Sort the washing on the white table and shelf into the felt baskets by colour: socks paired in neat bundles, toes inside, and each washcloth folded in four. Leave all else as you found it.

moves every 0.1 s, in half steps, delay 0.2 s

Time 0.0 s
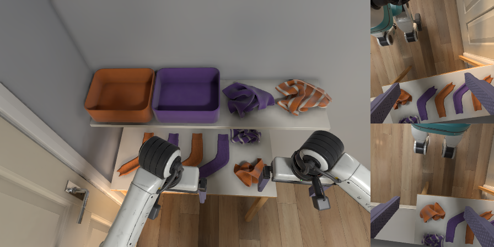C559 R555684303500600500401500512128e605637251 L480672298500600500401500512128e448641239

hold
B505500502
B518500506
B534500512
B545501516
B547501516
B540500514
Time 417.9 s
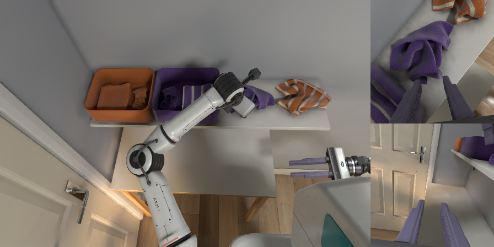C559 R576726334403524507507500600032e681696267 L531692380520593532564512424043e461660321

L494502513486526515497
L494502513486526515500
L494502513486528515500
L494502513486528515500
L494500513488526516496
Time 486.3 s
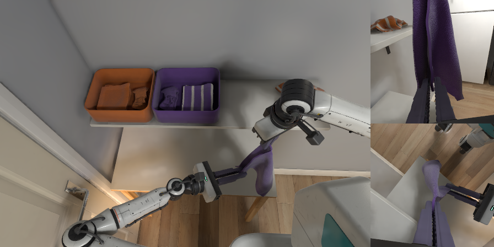C559 R546678337496600508412500453003e616635309 L535724332590531531534494406009e415680271

L500500500500500500497
hold
hold
L500500500500500500507
hold
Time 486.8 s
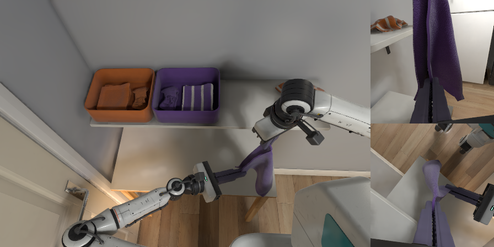C559 R546678337496600508412500453003e616635309 L535724332590531531534494406003e415680271

hold
hold
hold
R503500499499508502500 L496498500501502503500
R507500499500516504500 L490494502501502507500e498482499
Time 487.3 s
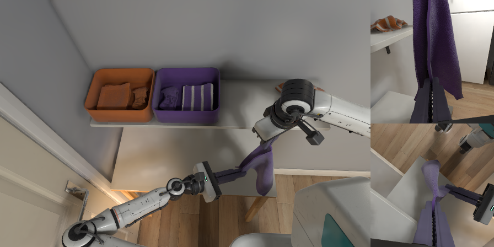C559 R546678337496600508412500453003e616635309 L535724332590531531534494406003e415680271

R512498499500524504500e512496499 L488490503503504512500e499474497
R513498500497530505500e519498493 L484488501504504515500
R513498500497530507500 L481488502501504516500
R512496499499532506500 L481486502501504516500
R512498497499532506500 L481488502503504517500
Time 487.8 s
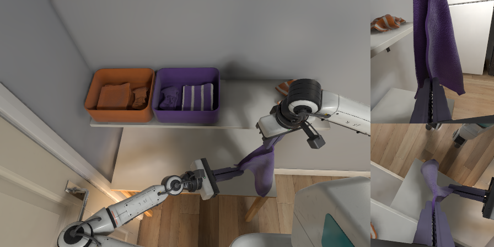C559 R549678336493599508403495474003e621634308 L531721332587540528531500405003e414675269

R512502497499532506500 L481488502503504517500
R512504499498532508500 L482488505501504516500
R512504499497532507500 L482488505501504516500
R512504499497532505500 L481488502503504517500
R510504498499532506500 L481488502503504517500
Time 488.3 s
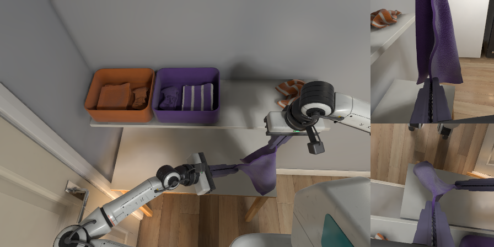C559 R552679336489599509401488505003e627634306 L526718333581553526527506404003e414673268

R510506498499532506500 L481486502503504517500
R510508498498532508500 L483486503503504517500
R507508499498532508500 L483488503502504514500
R507508499499532506500e516492490 L483488503502506514500
R505510498497532505500e515492487 L481488502503506517500
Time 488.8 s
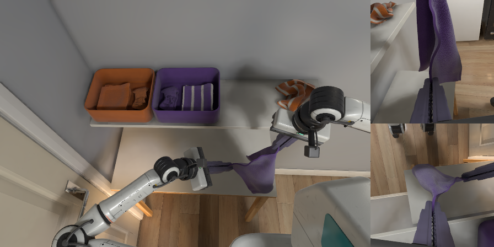C559 R554680336485598512408482536003e633634305 L521714334572564525522512403003e414671268

R506510496497530507500 L481486502503504517500
R508512497498530508500 L483488503501504516500
R504514497499532506500 L483488503501504516500
R504514497499532506500 L482488500503504517500
R504514497499532506500 L481486502503504517500
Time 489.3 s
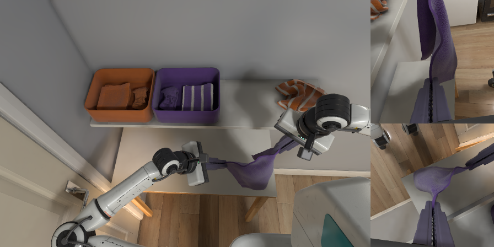C559 R556684335483597515425478562003e637633302 L516711334563575523515517403003e415668271

R504514497498532508500 L483486503503504517500
R503516499498532508500 L483488503501504516500
R501518498497532505500 L481488502501504516500
R499518497497532505500 L481488502503504517500
R497518496499532506500 L481488502504504515500
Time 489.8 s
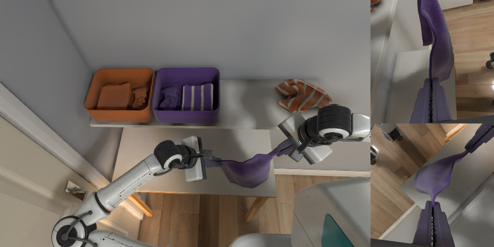C559 R557688334483597519449475582003e640633300 L510707335551583522508521403003e417663275

R499520497498532508500e503490493 L483486503504506515500
R497520496498532508500 L481486502501506516500
R495520497499532506500 L481488502501504516500
R493524497499530506500 L481488502503504517500
R493524497498530508500 L481488502503504517500
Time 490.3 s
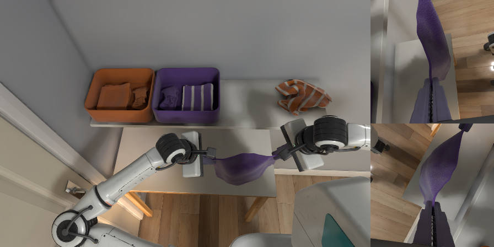C559 R556694333483596523478473594003e640631299 L505703336539589522501524403003e419659278

R495520497499528506500 L483488503502504514500e510478507
R494518499499524506500 L486490502503502512500
R494514499498520504500 L488494501502502510500
R496510498499514502500 L493496501500502509500
R498504499499508502500
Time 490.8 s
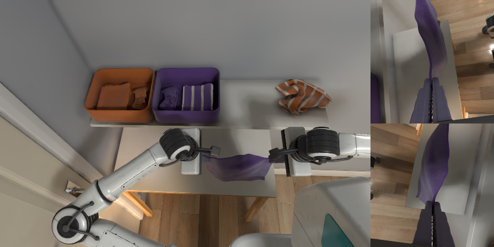C559 R554699333484595526503474597003e638630299 L501701336528593524495526404003e421654280

L500498500
hold
R500500500
hold
hold
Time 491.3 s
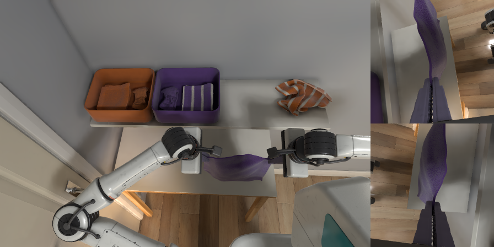C559 R554700333484595526507474596003e638630299 L500700336526594523494526404003e422653281

hold
R500504500 L500504500
R500514500e499510497 L500514500e499514497
R500528500e500526496 L500528500e499530497
R500540500e501540498 L500540500e500542500
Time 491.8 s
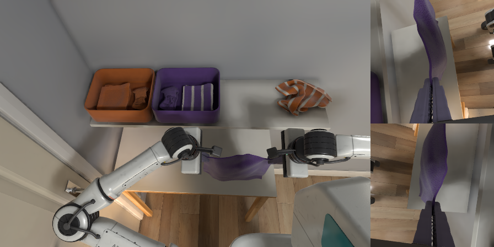C559 R554701333484595526507474596003e638631299 L500702336526594523494526404003e422654280

R500550500e501544503 L500550500e498546499
R500550500e501544503 L500550500e498544499
R500544500e500542500 L500546500e498542499
R500542500e500542500 L500542500e498542499
R500540500e500540500 L500540500e500542500
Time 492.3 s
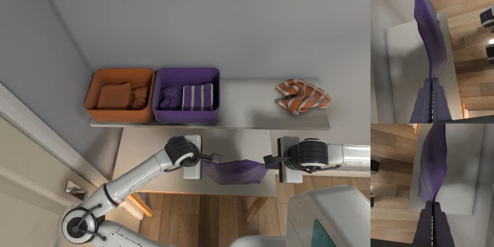C559 R554714333484595526507474596003e638642299 L500714336526594523494526404003e421666280

R500538500e500540500 L500538500e500540500
R500538500e500540500 L500538500e500540500
R500534500e501538498 L500534500e500538500
R500522500e500532496 L500524500e503532499
hold
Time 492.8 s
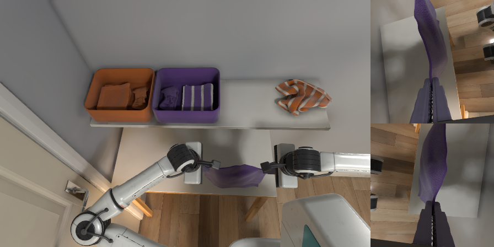C559 R554725333484595526507474596003e638654299 L500725336526594523494526404003e421678280

R500500500
hold
hold
hold
hold
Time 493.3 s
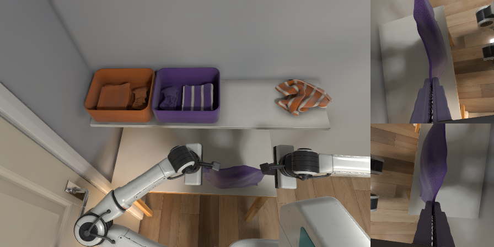C559 R554726333484595526507474596003e638655299 L500726336526594523494526404003e422679280

hold
hold
hold
hold
hold
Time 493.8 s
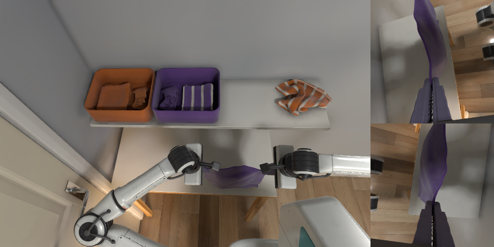C559 R554726333484595526507474596003e638656299 L500726336526594523494526404003e422680280

hold
hold
hold
hold
hold
hold
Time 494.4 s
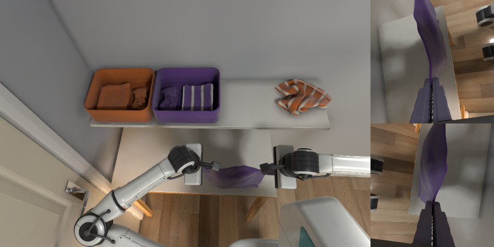C559 R554726333484595526507474596003e638656299 L500726336526594523494526404003e422680280

hold
hold
hold
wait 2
R500502487497500501500 L499502488496500500500
R500506473493500501500 L497504474493500501500
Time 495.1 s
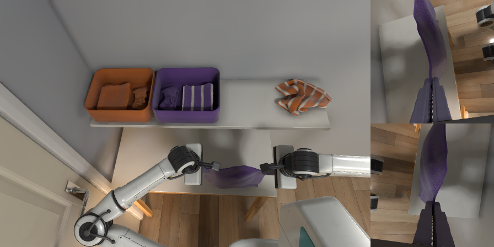C559 R554726333484595526507474596003e638656299 L500726336526594523494526404003e422680280

R500508462488500501500 L494506462488500501500
R500508453484500501500 L494510453485502499500
R499510451484500501500 L495510451484502501500
R498512453484500501500 L494512453484500501500
R500520464487500500500 L495520464488500501500
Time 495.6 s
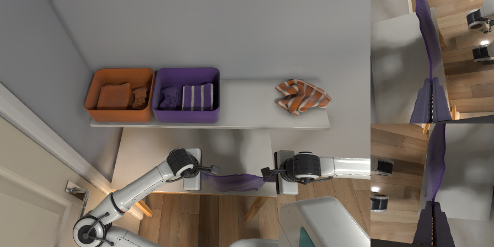C559 R554728323483597517507484598003e639657299 L499728327526596514493516402003e420682278

R501532480 L497532479493500501500
R500542491 L500542491
R501544498 L500544500
R499542506502500501500e496508509 L500540509503500499500
R500536518504500500500 L500536518504500500500
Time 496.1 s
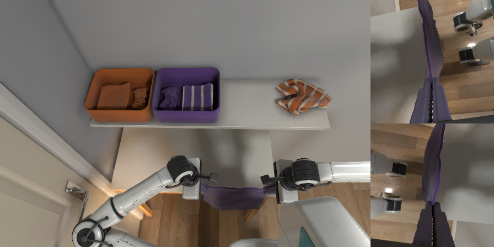C559 R554736317483598510507491599003e639660302 L498736320525597507493509401003e419685277

R502522532512500499500 L500524531512500499500
R504512546516500499500 L503514544518500500500e500498500
R504508551518500500500 L503508548518500500500
R504506551518500500500 L503504553519500498500
R504504551516502499500 L503504553517500497500
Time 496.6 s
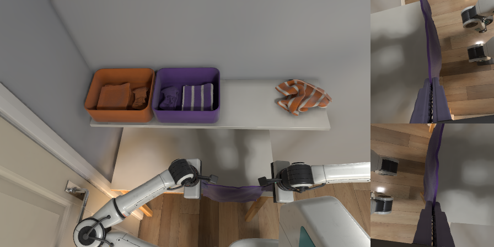C559 R555743325484597519506482598003e638661303 L499744328525595516493518402003e419686278

R502502550516502499500 L504502551516500499500
R502504550516500499500 L504502551515500501500
R503508548514500498500e492498503 L503506548513500500500
R502514546513500500500e491500505 L502516546512500497500
R503520544512500499500 L502522541512500497500
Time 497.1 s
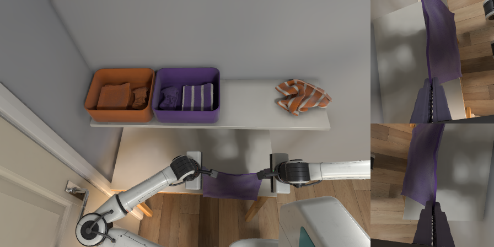C559 R555745339485593533507467594003e636661304 L500745343526592530493533406003e420686281

R505526540512500499500 L503526539512500499500
R503526539511500501500 L502526541512500499500
R503526539511500501500 L502526541512500499500
R502526541512500499500 L503526539512500499500
R503528539512500499500 L501528538513500500500e507502512
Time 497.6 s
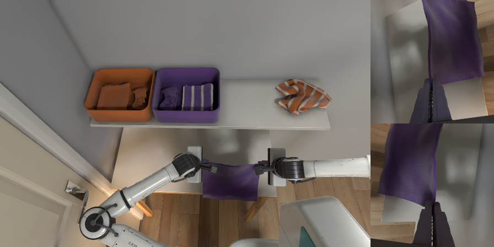C559 R556751351485589543506458590003e635665307 L501751354527588539494542410003e421688285

R502528537513500500500 L501528538513500500500
R502530537513500500500 L502528537513500500500
R502530537514500498500e485516513 L503532535512500499500
R502530537513500500500e485518513 L503532535512500497500
R503530535512500499500 L500528536512500499500
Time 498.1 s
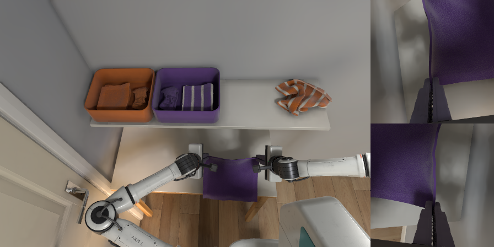C559 R557759361486584553506447585003e632670311 L501759365528583549494553415003e423690289

R504526533509500500500 L501524534511500501500
R501522530509500500500 L504522529509500500500
R500516522 L500518522507498499500
R501512516504500500500 L499512515
L501504507503500499500
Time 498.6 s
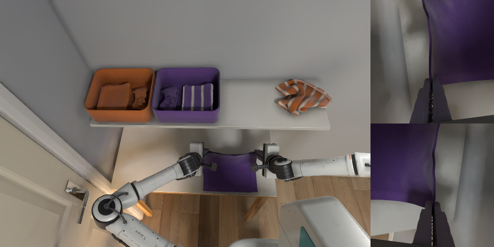C559 R558767370487579560506440580003e629676314 L502767374528578557494560420003e425693293

L501502503
hold
hold
hold
hold
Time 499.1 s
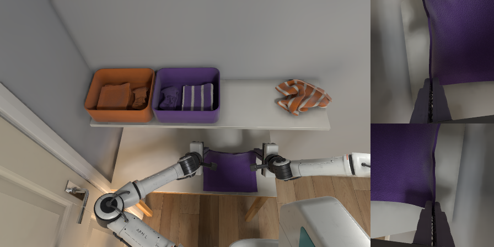C559 R558768372487578561506439579003e629677314 L502768375528576558495562421003e426694293

R497502492 L498500490
R494504484 L494502479
R494510475 L494508471
R495516469 L496516467
R498520468 L497520465
R499520466e489506504 L498520463
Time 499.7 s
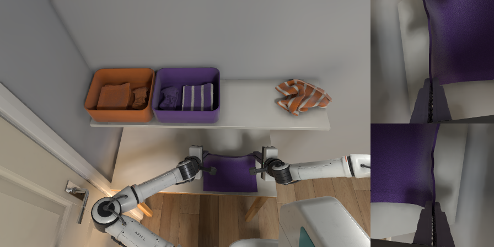C559 R557770367487578562506439579003e629678314 L501770370528576558495562421003e423696290

R499522466 L498522463
R498520468 L497522465
R498524468 L497524465
R496526467 L499524466e494504488
R498526468 L498526468e493508488
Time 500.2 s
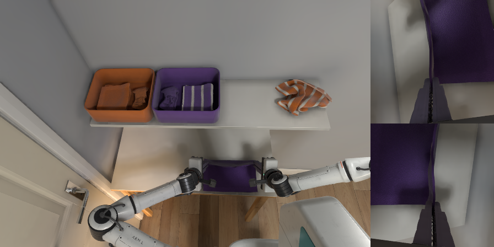C559 R556776358486578562506439579003e627681316 L500776360528576558495562421003e420700284

R498526468 L498526468e492516485
R498528468 L498528468
R498526468 L498526468
R499524466498500499500 L499524466497500501500
R497520465496500500500 L497522465496500500500
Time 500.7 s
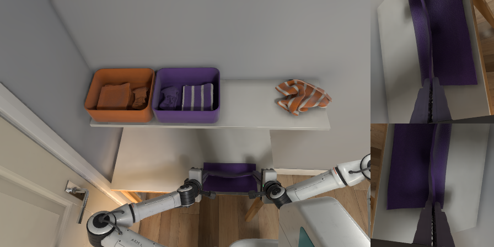C559 R555783348487578562506439579003e625687318 L500783350528576558495562421003e418703281

R499518466494500499500e489508504 L499516466494500499500
R498512468493500501500e490502502 L498512468493500501500
R499510475493500501500 L497510474493500501500e497508488
R500508482494500499500 L500508482e497506492
R498504490 L500504491497500501500e498498499
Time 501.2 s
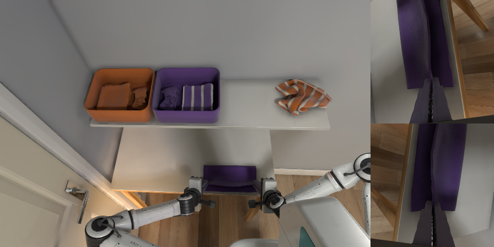C559 R555787340486581557506443582003e623689319 L499787342528580554495557418003e417705277

hold
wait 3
R500500500500500500511 L500500500500500500511
R501498498 L501498498
hold
hold
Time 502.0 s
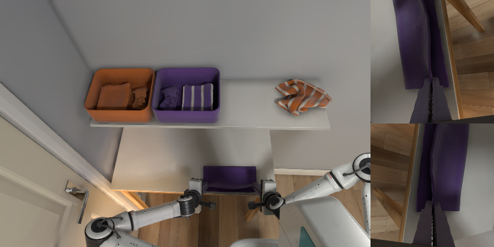C559 R555788338487582556506444583003e623689319 L499788340527580553494556417003e417704277

hold
hold
hold
R508500497499500502500 L487500498498500499500
R521498494497500501504 L477500498496500500504
R533496492496500500500 L468496498493500501500
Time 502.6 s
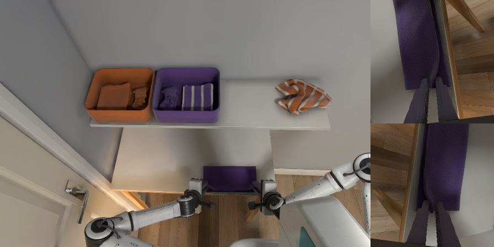C559 R556788338486582556506444583014e624689318 L498788340528581552495556417014e417704276

R538494494491500500500 L461492497493500501500
R535486497488500501500 L465484499491500500500
R528476498487500500500 L472478502488500501500
R518468500487500500500 L482470505486500502500
R513464502487500500500e522454477 L489462504487500500500
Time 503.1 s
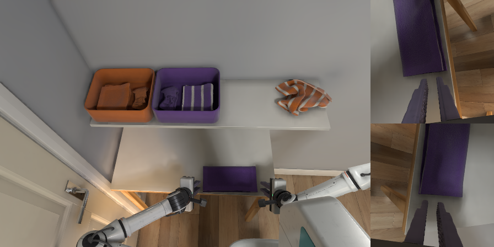C559 R564784337486586548506452587018e635684314 L489784340527585545494549413018e414703267

R510464503488500501500e518456477 L492464503488500501500
R507468503490500502500 L492470503488500501500
R505476503491500500500 L496476503491500500500
R504482502494500499500 L496482503496500500500
R502490501 L497492501497500501500
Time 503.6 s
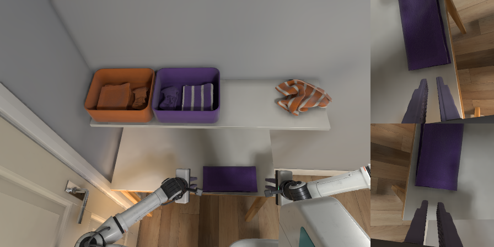C559 R567775337485591539506461592018e640674309 L487775341527589536494539408018e414701267

hold
L500500500
hold
L500500500500498500500
R504496500499500502500 L506500501498492499500
R509492500499498506500 L514498502494484499503
